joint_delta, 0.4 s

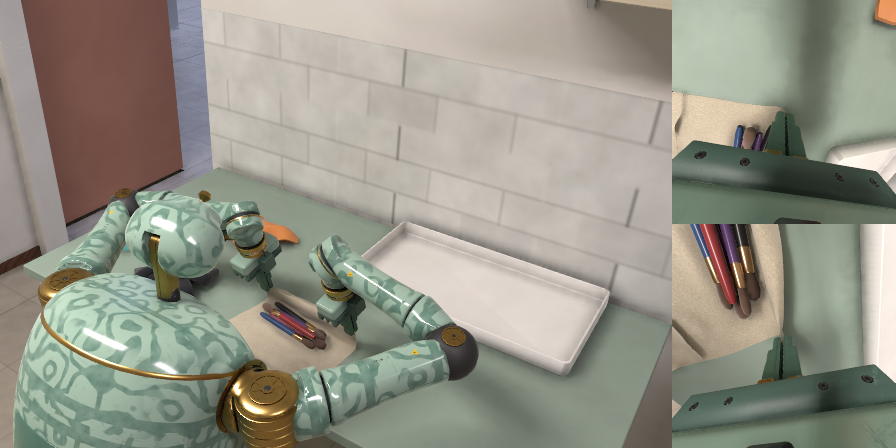R joints 118 40 -81 123 -138 121 136, 528 -147 63, 29 -4 -96, 95 -11 29, 2. L joints 117 34 -84 114 -136 112 127, 563 111 45, 30 -3 -95, 95 -10 30, 1. Torso joints 109. Base. Camera -439 -750 972, 72 48 -50, 57 -82 2

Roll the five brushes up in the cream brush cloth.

R502503469635393515609498 L493532485628395489599499 B500500500
